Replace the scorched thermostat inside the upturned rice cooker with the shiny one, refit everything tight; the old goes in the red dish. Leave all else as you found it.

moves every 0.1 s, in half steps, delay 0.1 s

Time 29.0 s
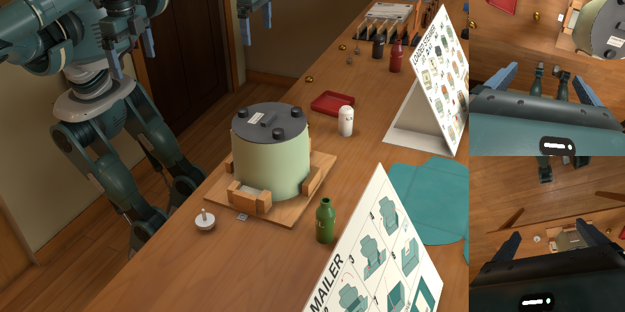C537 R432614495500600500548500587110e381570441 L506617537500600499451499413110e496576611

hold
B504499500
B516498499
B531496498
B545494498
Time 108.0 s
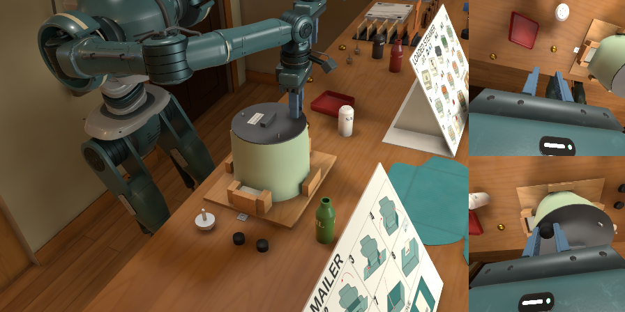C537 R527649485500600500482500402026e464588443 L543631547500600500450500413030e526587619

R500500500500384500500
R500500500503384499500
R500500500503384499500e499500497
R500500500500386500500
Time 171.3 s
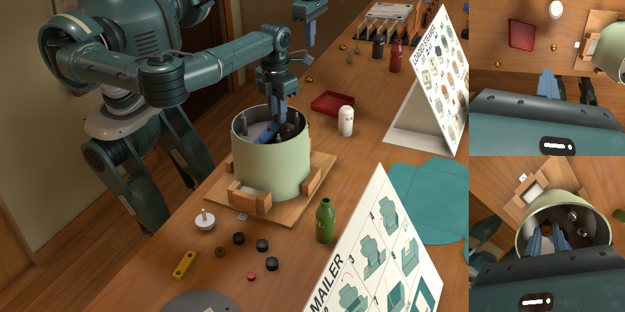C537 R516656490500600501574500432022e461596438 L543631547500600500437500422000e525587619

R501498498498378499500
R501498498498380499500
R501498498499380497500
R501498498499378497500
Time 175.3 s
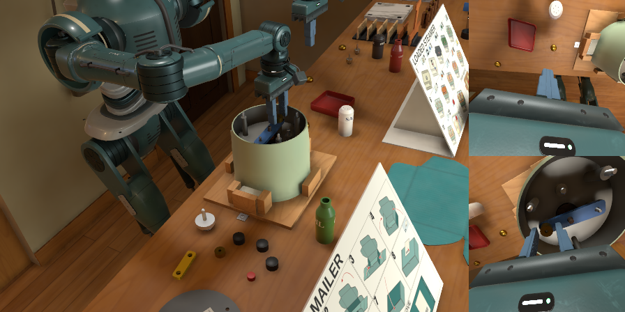C537 R516655490500600500420500440034e461593438 L543631547500600500437500422000e525586619

R500500500502572501500
R500500500500528500500
hold
hold
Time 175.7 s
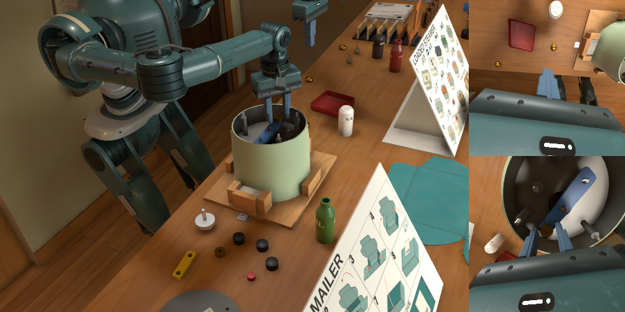C537 R516655490501600500405501470034e461593438 L543631547500600500437500422000e525586619

R500500500499494502466
R500500500499484502500
R500500500500446500500
R500500500500404500500
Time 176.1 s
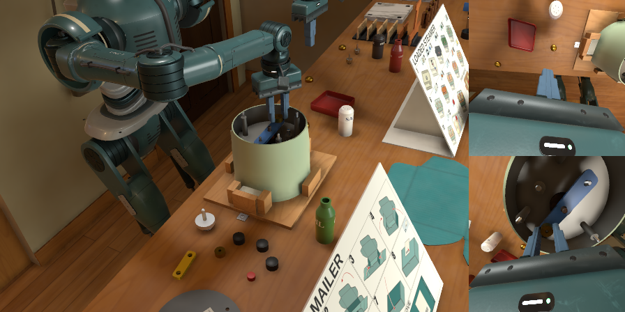C537 R516655490500600500411500453023e461593438 L543631547500600500437500422000e525586619

R500500500500380500500
R500500500501376498500
R500500500501378498500
R500500500500376500500
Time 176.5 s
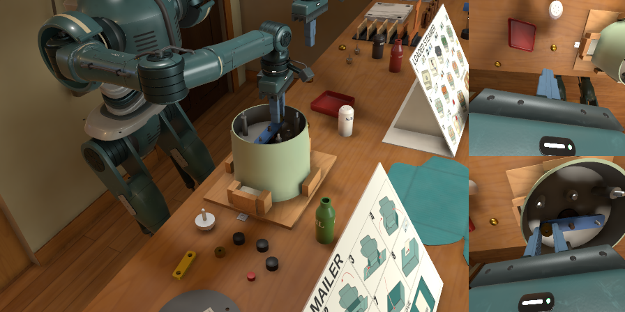C537 R516655490500600500479500402022e461595438 L543631547500600500437500422000e525586619

R500500500500376500500
R500500500500376500500
R500500500500378500500
R500500500501376498500
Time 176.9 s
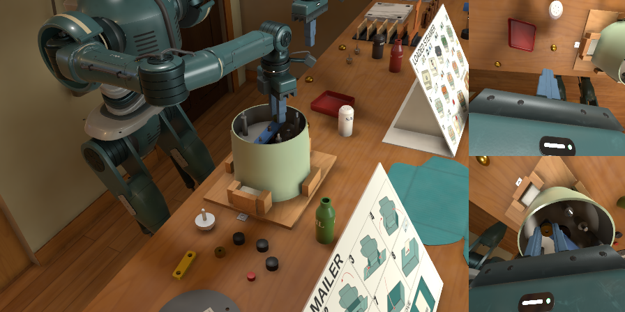C537 R516655490500600500562500422022e461596438 L543631547500600500437500422000e525586619

R500500500501376498500
R500500500500376500500
R500500500500376500500
R500500500500376500500e500498500
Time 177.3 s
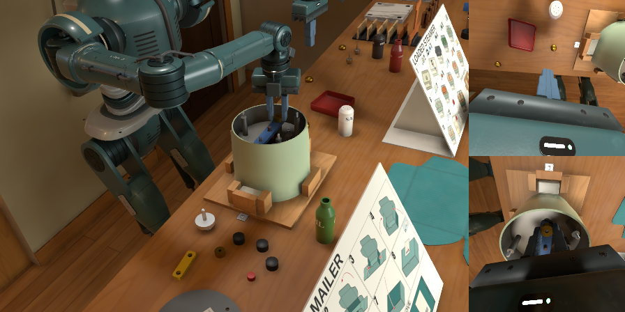C537 R516655490500600500600500500022e461597438 L543631547500600500437500422000e525586619

R500500500500378500500
R500500500501376498500
R500500500501376498500
R500500500501376498500
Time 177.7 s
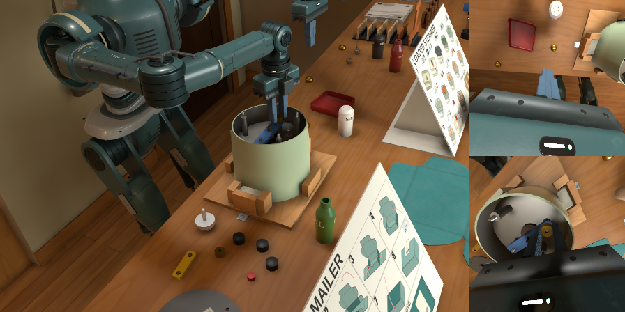C537 R516655490500600500563500578022e461597438 L543631547500600500437500422000e525586619

R500500500500376500500
R500500500500378500500
R500500500500378500500
R500500500501386498500
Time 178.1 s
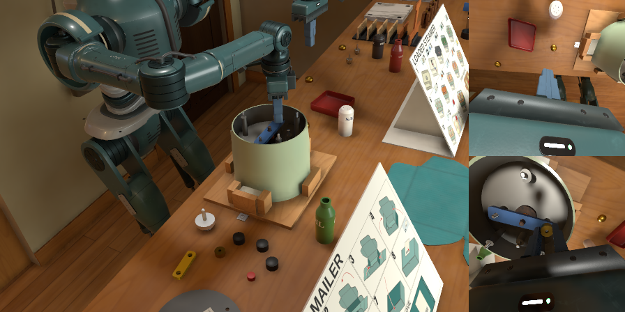C537 R516655490500600500479500598022e461597438 L543631547500600500437500422000e525586619

R500500500501426498500
R500500500500472500500
hold
hold
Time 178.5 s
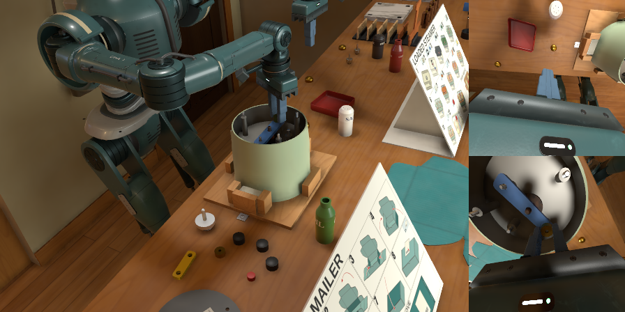C537 R516655490500600500448500586022e461597438 L543631547500600500437500422000e525586619

R500500500500504500512
R500500500500516500500
R501500498500556500500
R499500497500596500500
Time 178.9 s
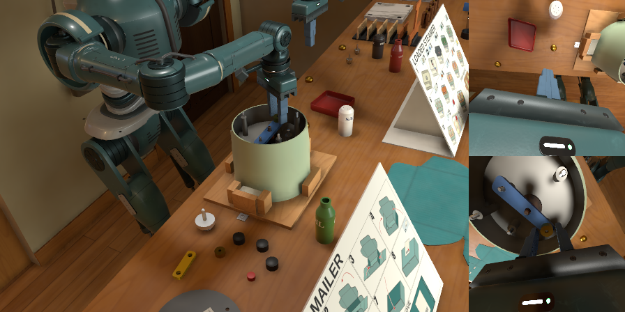C537 R516655490500600500464500593034e461597438 L543631547500600500437500422000e525586619

R498500499500616500500
R500500500500620500500e501490503
R502500501500622500500
R500500500500622500500
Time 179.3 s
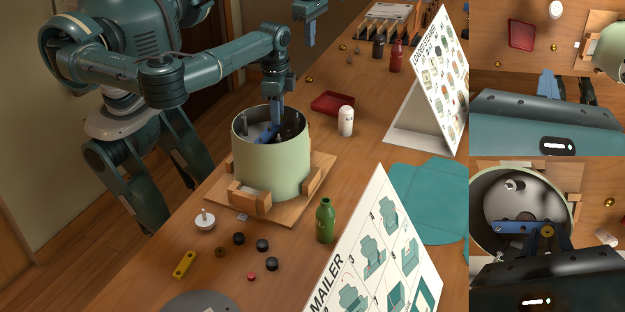C537 R516655490500600500548500588034e461596438 L543631547500600500437500422000e525587619

R500498500502624501500
R500500500502624501500
R500500500500624500500
R500500500500624500500
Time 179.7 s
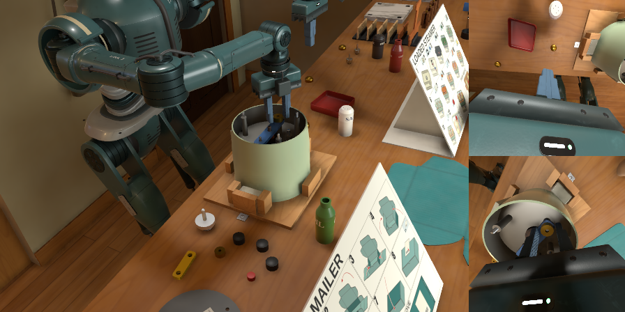C537 R516655490500600500599500517034e461596438 L543631547500600500437500422000e525587619

R500500500500622500500
R500500500500622500500
R500500500500622500500
R500500500502622501500
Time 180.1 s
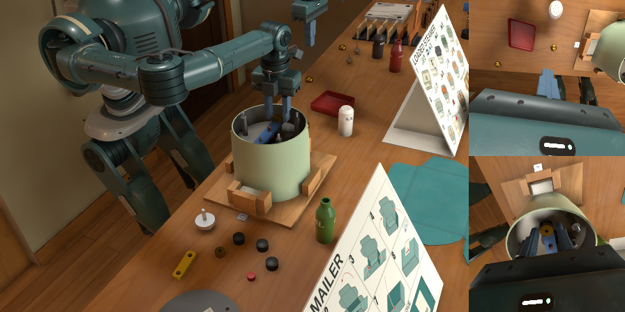C537 R516655490500600500576500434034e461595438 L543631547500600500437500422000e525587619

R500500500502624501500
R500500500500624500500
R500500500500622500500
R499500502500622500500
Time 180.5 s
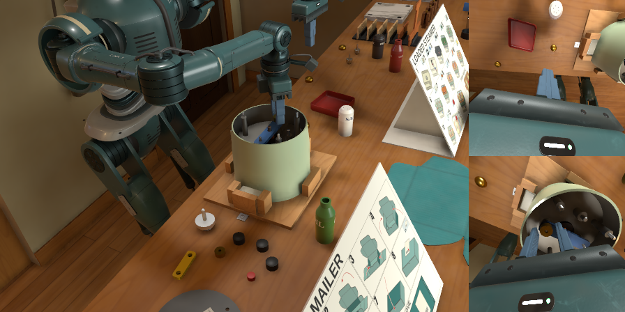C537 R516655490500600500496500400034e461595438 L543631547500600500437500422000e525587619

R500500500500622500500
R500500500500622500500
R500500500500624500500
R500500500500614500500
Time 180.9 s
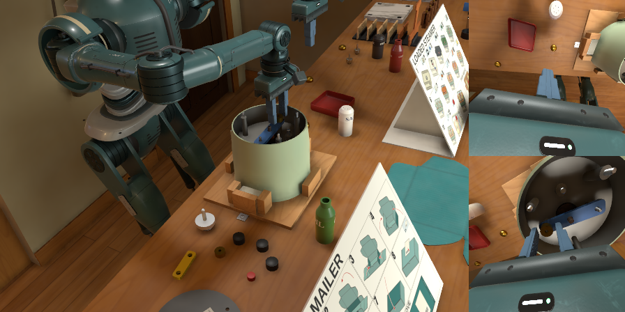C537 R515655490500600500420500441034e461594438 L543631547500600500437500422000e525587619

R500500500500572500500
R500500500500528500500
hold
hold
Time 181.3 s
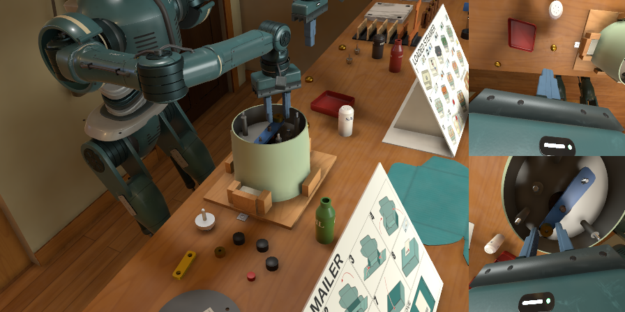C537 R515655490500600500405500469034e461594438 L543631547500600500437500422000e525587619

R500500500502496501466
R500500500502484501500
R500500500500444500500
R500500500500404500500
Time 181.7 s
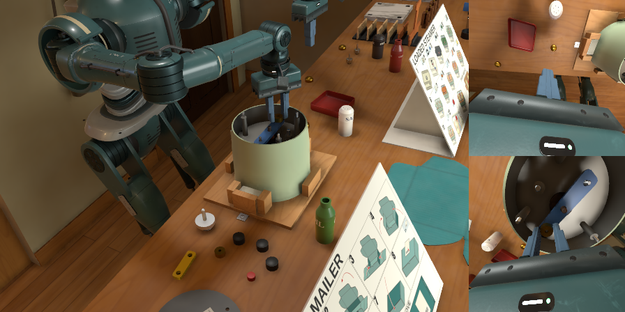C537 R516655490500600500412500453023e461594438 L543631547500600500437500422000e525587619

R500500500500382500500
R500500500500378500500e500496500
R500500500500376500500
R498500499500378500500
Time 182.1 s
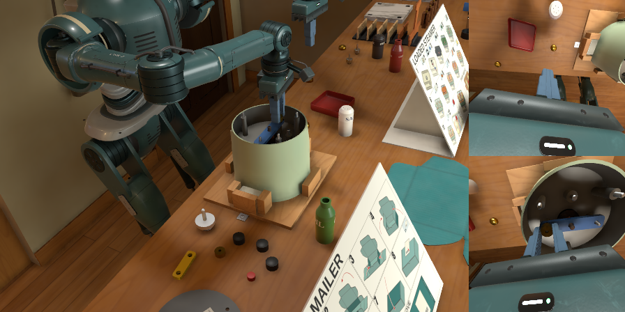C537 R516655490500600500479500402022e461594438 L543631547500600500437500422000e525586619

R498500499501376498500
R498500499501376498500
R498500499500376500500
R499500497498376499500
